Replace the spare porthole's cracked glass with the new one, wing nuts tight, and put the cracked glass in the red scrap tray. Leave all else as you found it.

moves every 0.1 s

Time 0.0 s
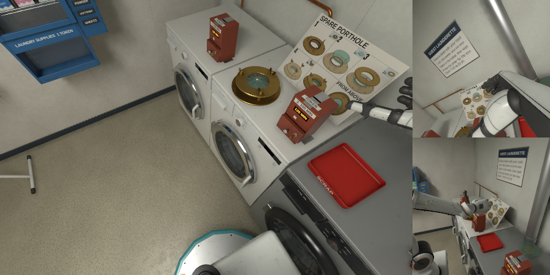C558 R604585329468534588593495536136t521485675i530648677m506649678r482650673l460647646e526532192 E563559

R500499499
hold
Ri501500500m501500500r500485502l500497502
Ri503500500m502500500r501441491l502469509
Rm503500500r502417458l509424494
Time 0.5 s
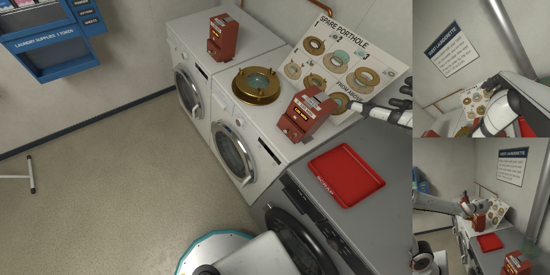C558 R604585329468534588593495536136t521485675i532648677m507649678r483604669l462623654e526532192 E563559

Ri502501500r503433425l510416454
Rr502472437l506449436
Rr501496469l501488453
Rr501500493l500502480
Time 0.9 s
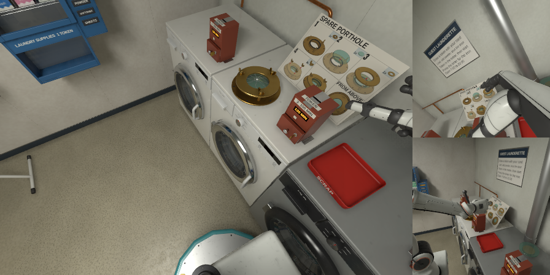C558 R604585329468534588593495536136t521484675i533648677m509649678r485557596l469554590e526532192 E563559

Ri501499500r500500497l501502492
R499504500498499502500t500506502i501494501m500494500r500500498
R496510500495497505500t500511501i500490500m500488500
R495517498490497507500t500511501i500494499m500488500
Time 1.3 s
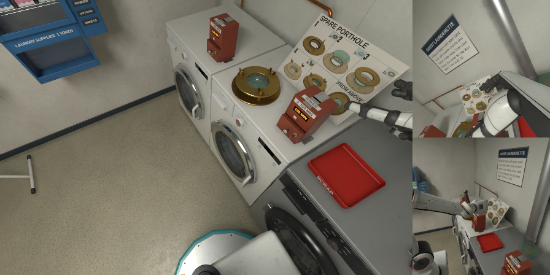C558 R603588329464537586592502538124t522493677i533636680m509640678r486557594l470556585e527532192 E563559

R496523494486497509500t500511500i500496498m500488500
R501526491484499509500t500511500i500493499m500488500
R507527487483502508500t500511500i500489500m500488500
R513525484483505506500t500511500i500489500m500488500
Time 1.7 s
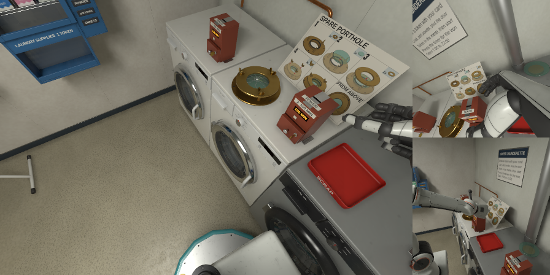C558 R603600324459551576591523535097t522507677i533626678m509624678r486557594l470556585e528531194 E563559

R518524481483508504500t500511500i500488500m500488500
R524520480484510502500t500510500i500489500m500488500
R529516478484512501500t500509500i500489500m500488500
R534513476485513499500t500510500i500488500m500488500
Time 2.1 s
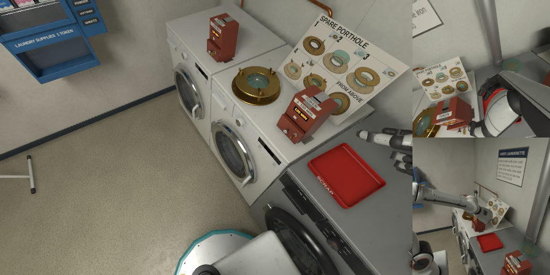C558 R615610315468566568594532513069t522520677i533611678m509608678r486557594l470556585e530530196 E563559

R536509476487514496500t500509500i500488500m500488500
R539503476489516494500t500510500i500488500m500495500
R541497476491516492500t500510500i500494500m500495500
R538493479493514492500t500500499i500499500m500498500
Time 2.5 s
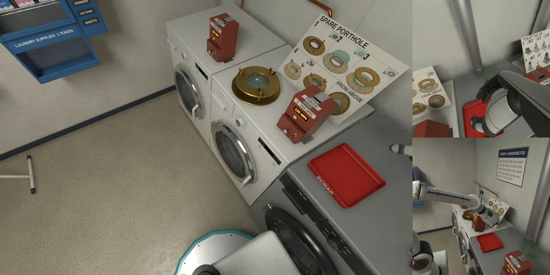C558 R633611304489577563596524488046t522532677i533599678m509599678r486557594l470556585e531530198 E563559

R531492484495512493500t500508498i500494499m500493498r500501498l500500498
R520494490497508494500t500502500i500498500m500499500r500501500l500499500
R509497495t500503501r500500501
R502499499499501499500t500502500i500499500m500499500r500500501l501500500
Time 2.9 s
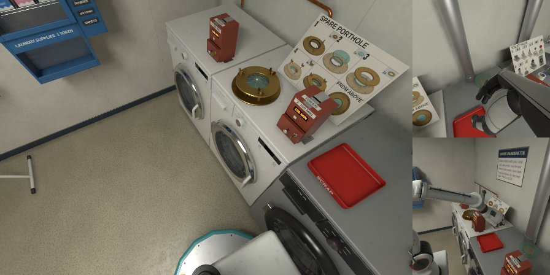C558 R641609301499580560596517478041t522534677i533596678m509597678r486557594l470555585e533529200 E563559

Rt501514497i499493498m500494498r500500496l501501497
Rt500501500i500501500m500501500r500499500l500501500
Rr500500501l500500501 B500502500
B500506500
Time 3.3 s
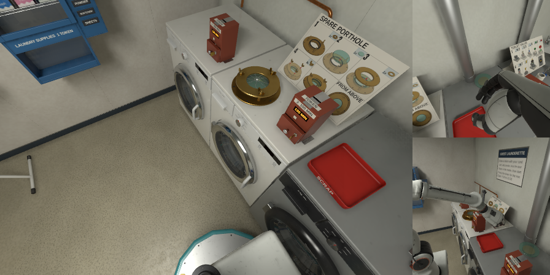C558 R641609301499580560596517478038t522537676i533596678m509597678r486557593l470556584e533529200 E563559

B500512500
Rt500499500 B500518500
B500524500
B500530500
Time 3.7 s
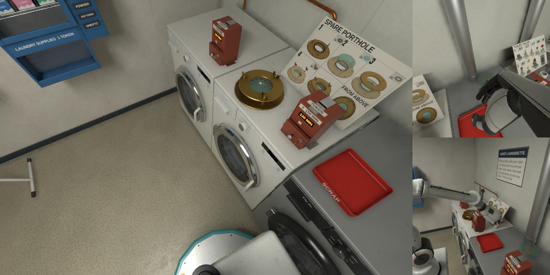C558 R641609301499580560596517478040t521536676i533597678m509597678r486557594l470556584e533529198 E563559

B500535500
B500541500
B500545500
B500550500
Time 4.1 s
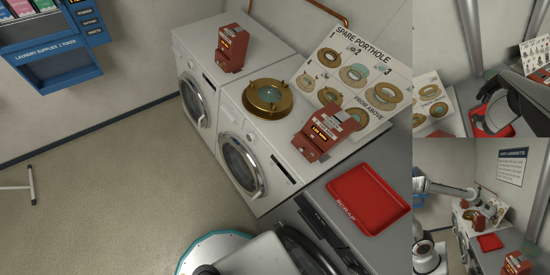C558 R641609301499580560596517478040t521536676i533597678m509597678r486557594l470556584e534529197 E563559

B500553500
B500558500
B500562500
B500566500
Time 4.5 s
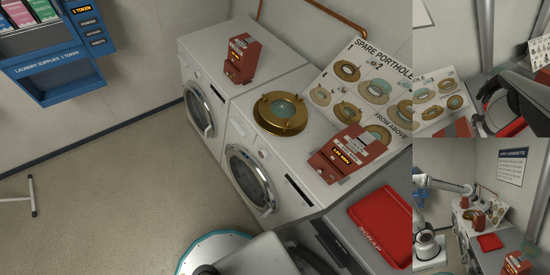C558 R641609301499580560596517478040t521536676i533597678m509597678r486557594l470556584e534529197 E563559

B500568499
B500569499
B500572500
B499572500
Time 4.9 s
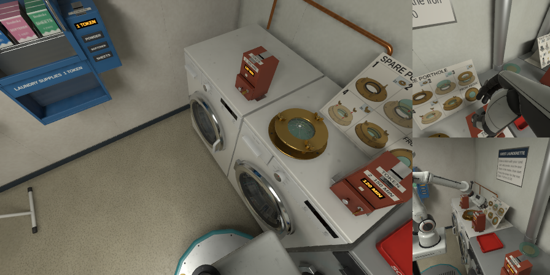C558 R641609301499580560596517478040t521536676i533597678m509597678r486557594l470556584e535529196 E563559

B499575500
B500574500
B500574500
B500573500
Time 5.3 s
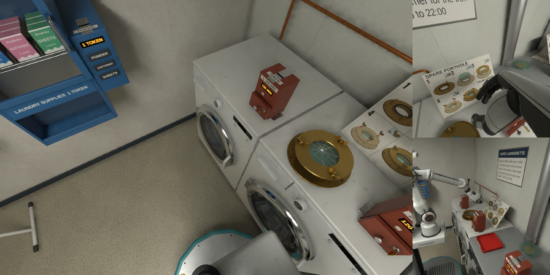C558 R641609301499580560596517478040t521536676i533597678m509597678r486557594l470556584e535529196 E563559

B500571500
R500499498 B500571500
B500568500
B500566500
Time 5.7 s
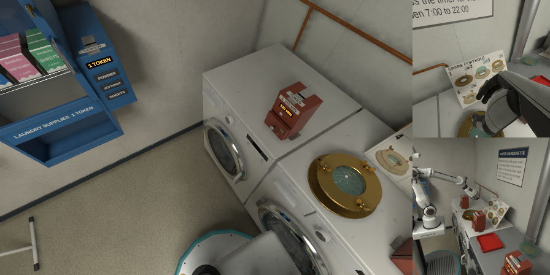C558 R641609301499580560596517478040t521536676i533597678m509597678r486557594l470556584e534529196 E563559

B500563500
B500560499
B500554499
B500552500
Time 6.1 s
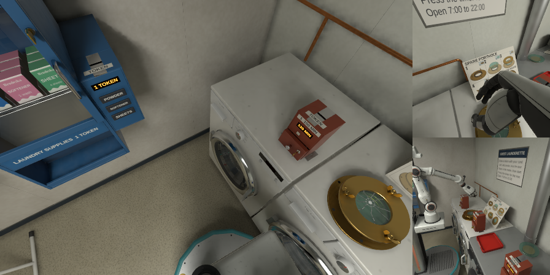C558 R641609301499580560596517478040t521536676i533597678m509597678r486557594l470556584e534529197 E563559

B500546500
B500542500
B500536500
B500531500
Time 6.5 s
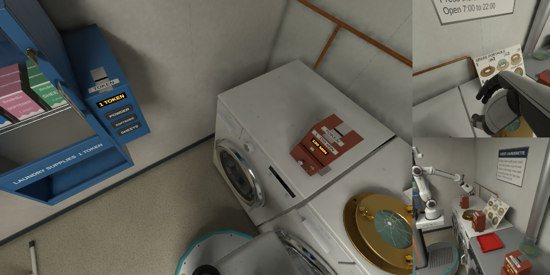C558 R641609301500580560596517478040t521536676i533597678m509597678r486557594l470556584e534529198 E563559

B500525500
B500519500
B500513500
B500508500
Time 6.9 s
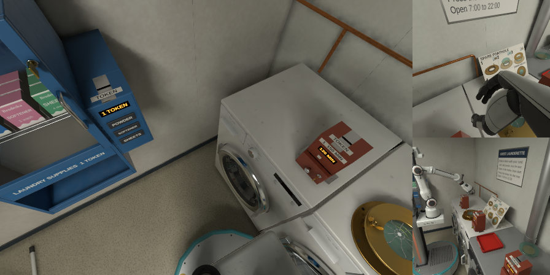C558 R641609301499580560596517478040t521536676i533597678m509597678r486557594l470556584e533529199 E563559

hold
hold
hold
hold
hold
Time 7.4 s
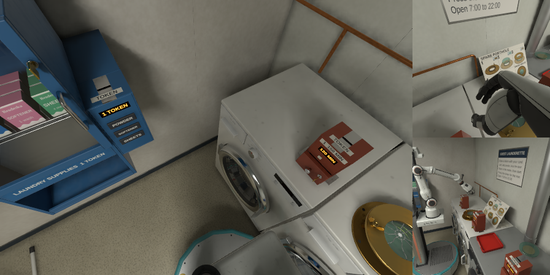C558 R641609301499580560596517478040t521536676i533597678m509597678r486557594l470556584e533529200 E563559

R509507492498502500500
R518516485495505500500
R526524479492510500500
R530527476490513500500
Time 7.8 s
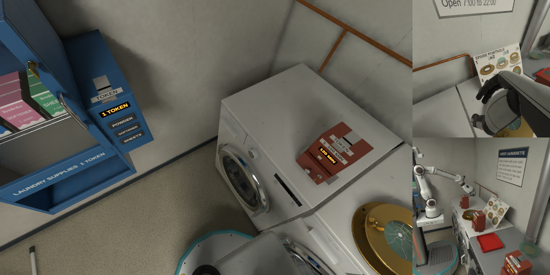C558 R648615295503584554594516470040t521536676i533597678m509597678r486557594l470556584e536528203 E563559

R531528476488514500500
R529528478486514501500
R527525481486514502500
R525524482485514504500
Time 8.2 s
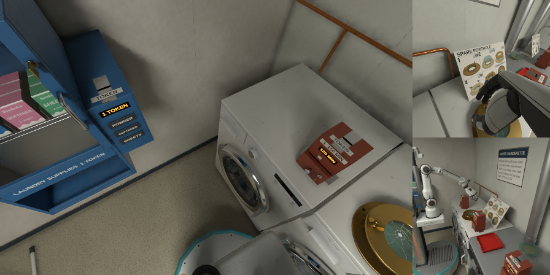C558 R660628285510593536586510450040t521536676i533597678m509597678r486557594l470556584e549528213 E563559

R524523483485513505500
R524523484485512506500
R524525485485511507500
R524529484486510507500
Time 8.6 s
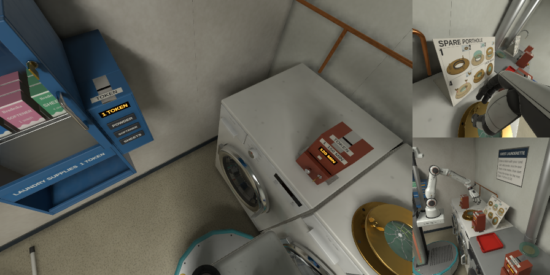C558 R670638277506599514575505434040t521536676i533597678m509597678r486557594l470556584e565531227 E563559

R522530485488509505500
R517526487491507504500
R509515493495503502500
R502504497
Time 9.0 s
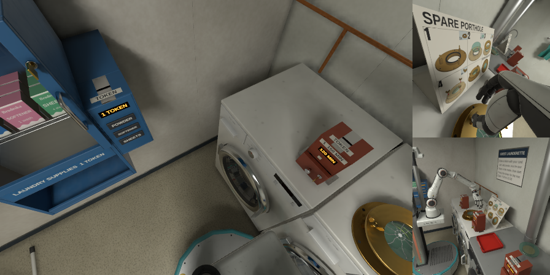C558 R677649272499600500568501426040t521536676i533597678m509597678r486557594l470556584e578537236 E563559

hold
hold
hold
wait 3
R499498498
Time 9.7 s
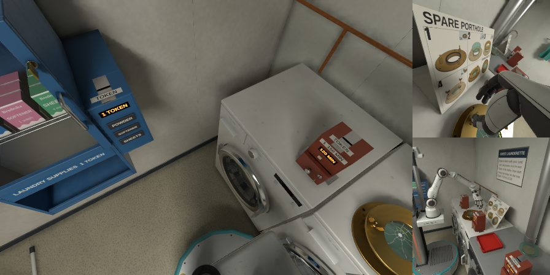C558 R677649272500600500568500427040t521536676i533597678m509597678r486557594l470556584e578537236 E563559

hold
R499499499
hold
R492503500
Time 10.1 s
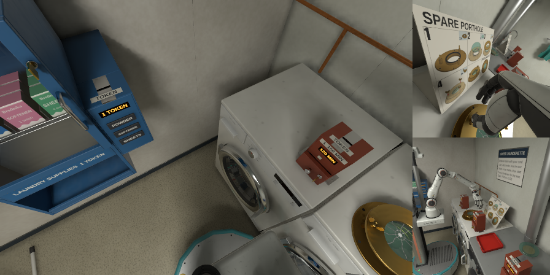C558 R677649271500600500568500427040t521536676i533597678m509597678r486557594l470556584e578537236 E563559

R478508501
R476509501
R487504500
hold
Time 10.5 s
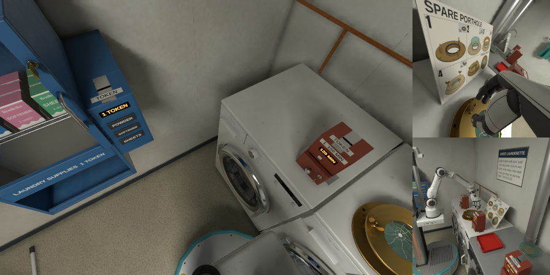C558 R670652272500600500568500427040t521536676i533597678m509597678r486557594l470556584e575536235 E563559

hold
R513500495
R525501491
R527503491500501500500
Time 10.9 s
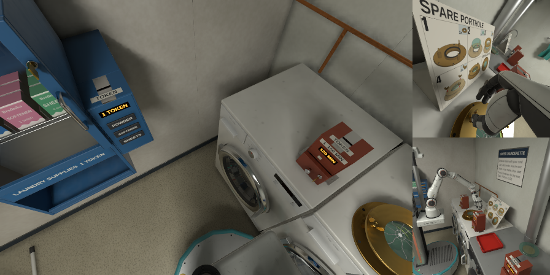C558 R677652270500600500568500427040t521536676i533597678m509597678r486557594l470556584e578537236 E563559

R520507493
R509518498
R496527503
R482520504
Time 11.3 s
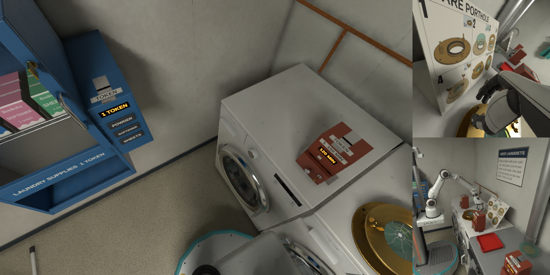C558 R679661270499600500567500426040t521536676i533597678m509597678r486557594l470556584e583541238 E563559

R474506500
R476498484
R485499468
R507499466t497499500
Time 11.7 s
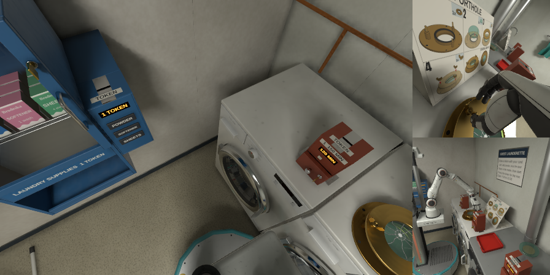C558 R672662262500600500567500426042t523534677i533597678m509597678r486557594l470556584e578537235 E563559

R527499476t497501500
R535499500
R528499522t500504500
R506498534t502503500
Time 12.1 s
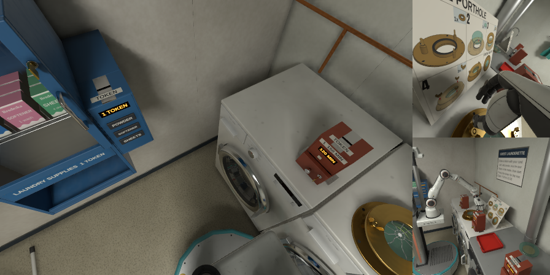C558 R684661265499600500568501426039t518537676i533597678m509597678r486557594l470556584e584541236 E563559

R483498534t503501500
R466499515t503498500
R463500491t502496501
R479499470
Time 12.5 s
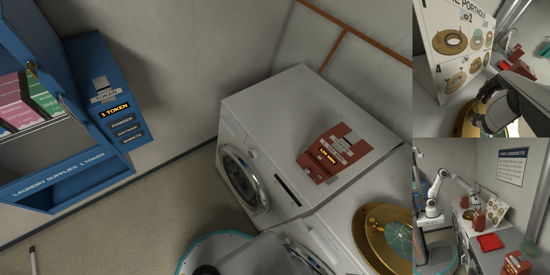C558 R672661268501600500567499426040t524536677i533597678m509597678r486557594l470556584e579538237 E563559

R500499462t498497500
R523499472
R536499492t498502499
R531499516
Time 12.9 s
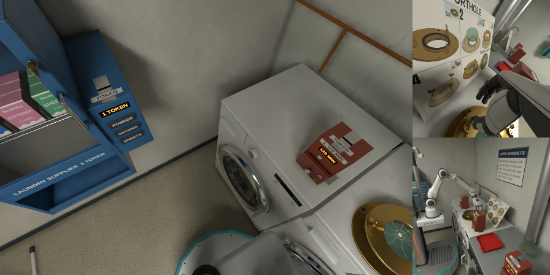C558 R682661260499600501568501426043t519533677i533597678m509597678r486557594l470556584e582538234 E563559

R515499533t502504500
R489498535t503502500
R469499522
R463499497t501497501
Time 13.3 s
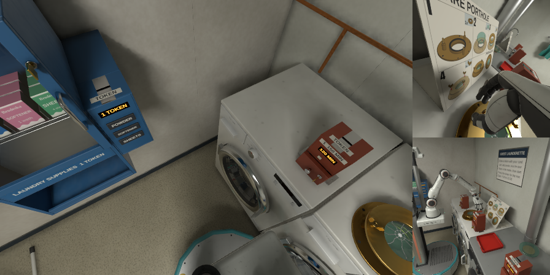C558 R676661271500600500567500426038t523539676i533597678m509597678r486557594l470556584e582540239 E563559

R471499475
R494499464t498497501
R517499466t497499500
R533499486
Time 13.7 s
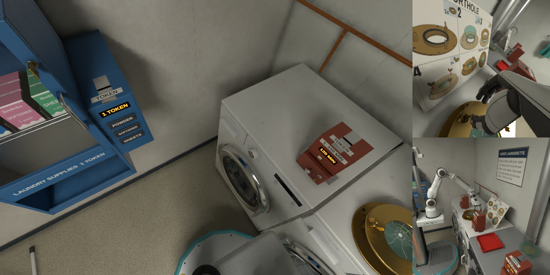C558 R676661259500600501567500426044t521532677i533597678m509597678r486557594l470556584e578537233 E563559

R535499509t499503499
R519499529t501504499
R498499537
R474499526t503500500
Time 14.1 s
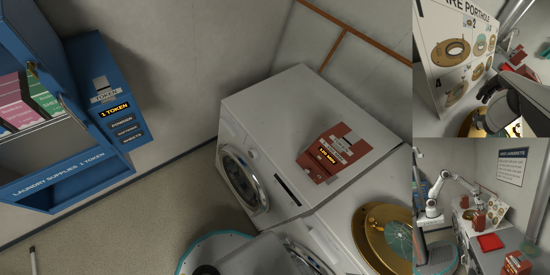C558 R681661270500600500567500426037t521539676i533597678m509597678r486557594l470556584e584541238 E563559

R462499506
R469499481t500496501
R486499465
R512499466t498498500
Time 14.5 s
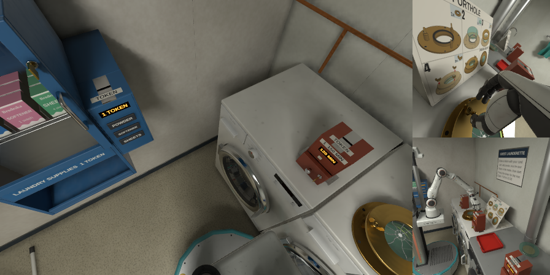C558 R672660262501600500567500426043t523533677i533597678m509597678r486557594l470556584e577536234 E563559

R530499478t498501500
R535499502
R526499524t500504499
R503498534t502504499
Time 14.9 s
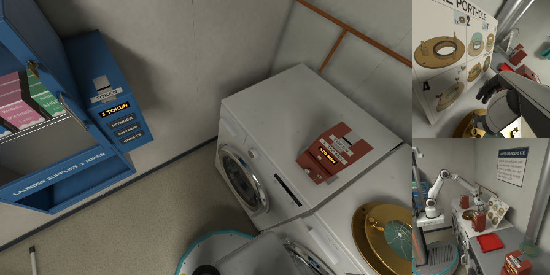C558 R684660265499600500568501426039t519537676i533597678m509597678r486557594l470556584e584540236 E563559

R481499531t503501500
R470499513t503498501
R473500495t501496501
R483500486t499496501
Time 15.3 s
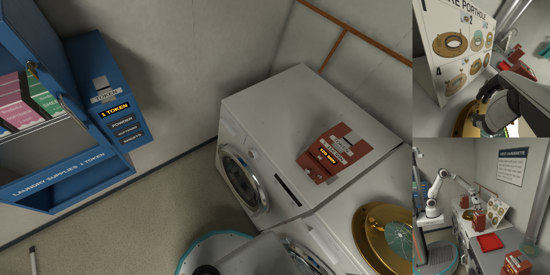C558 R673660269501600500567500426040t522537677i533597678m509597678r486557594l470556584e580539237 E563559

R493499487t499498500
R498499492
R499499496t499500500
hold
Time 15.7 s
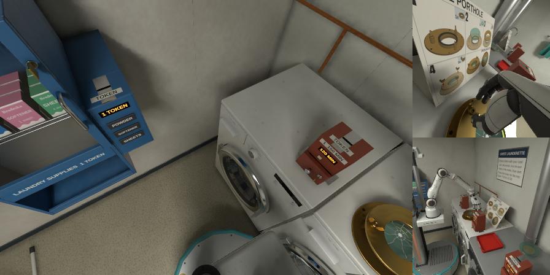C558 R673660266500600500567500426041t522535677i533597678m509597678r486557594l470556584e578537235 E563559

hold
hold
R499500500500501500500
R499500503500503500500
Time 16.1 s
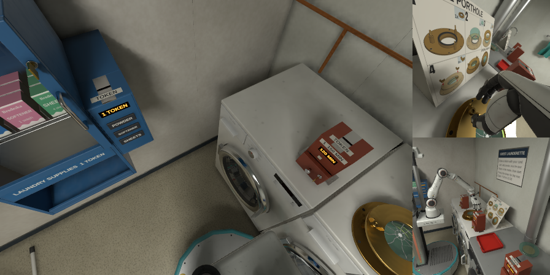C558 R672660266500600500567500425041t521535677i533597678m509597678r486557594l470556584e578537236 E563559

R499501505500505500500
R499501505500505500500
R499501505500505500500
R499501504500505500500
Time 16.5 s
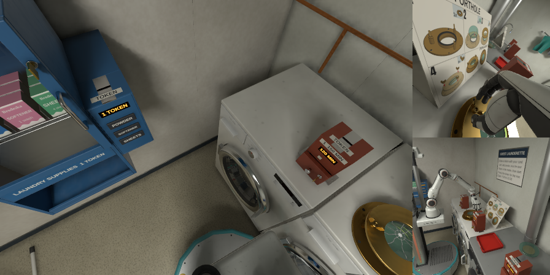C558 R672661269500600500560500420041t521535677i533597678m509597678r486557594l470556584e580539238 E563559

R499501504500507500500
R499501505500511500500
R499502504500513500500
R499503502500508500500
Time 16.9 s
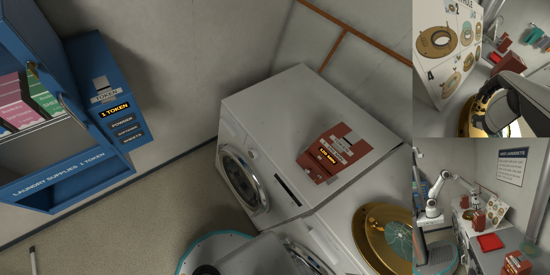C558 R672662271501600499547499412041t521535677i533597678m509597678r486557594l470556584e584542242 E563559

R499504500
R499503499
R499504499
R500504499501500500500
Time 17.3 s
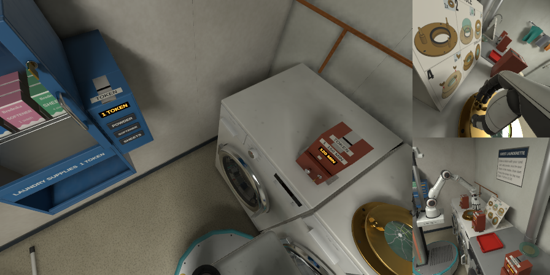C558 R672664271500600500547500412040t521536677i533597678m509597678r486557594l470556584e585543243 E563559

R499499499500500500500
hold
R500499499
hold
hold
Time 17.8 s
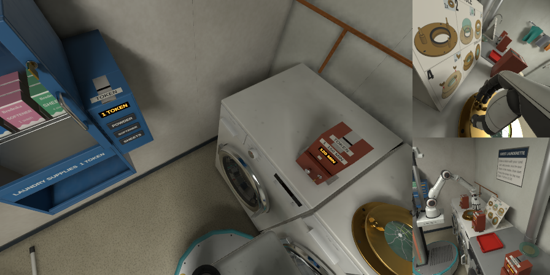C558 R672664271500600499547499412041t521535677i533597678m509597678r486557594l470556584e585543243 E563559

hold
R499497499501501500500t501502500i500498500m500499500
R499495499t500506500i500495500m500496500
R499495499501500501500i500495500m500496500
R499498499t500505500i500495500m500496500
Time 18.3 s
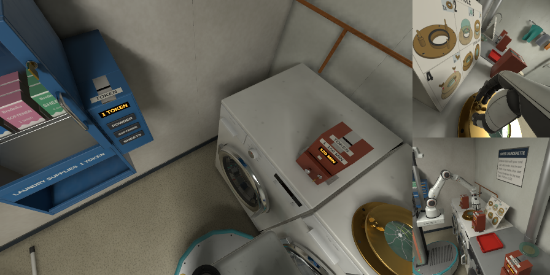C558 R672662271500600501546501411032t521540677i533593678m509594678r486557594l470556584e584543242 E563559

Rt500505500i500495500m500496500
Rt500504500i500495500m500496500
Rt500505500i500495500m500495500
Rt500505500i500495500m500495500
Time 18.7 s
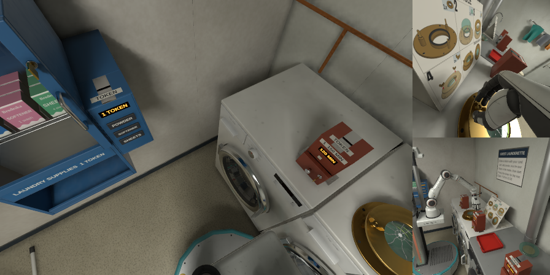C558 R672662271499600501547501411021t521546677i533587678m509589678r486557594l470556584e584543242 E563559

Rt500505500i500494500m500495500
Rt500505500i500494500m500495500
Rt500505500i500494500m500495500
Rt500500499i500500499m500495500
